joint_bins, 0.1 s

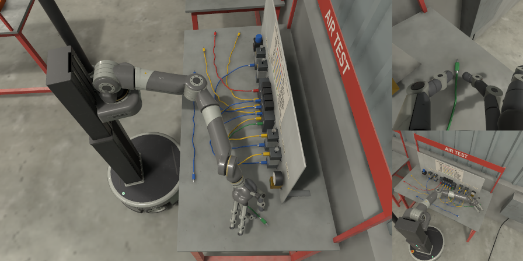R joints 8 102 -87 79 111 58 35, 567 -640 61, 33 -57 -76, -86 -51 0, 22, tips 0 -24 176, 30 124 157, 0 21 178, -30 125 157. Torso joints 866. Base. Camera 343 -923 1368, 3 50 -87, 97 -21 -8

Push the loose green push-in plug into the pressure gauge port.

132 130 128 121 128 124 132 35 128 128 128 128 128 128 128 128 128 128 128 128 128 128 128 128
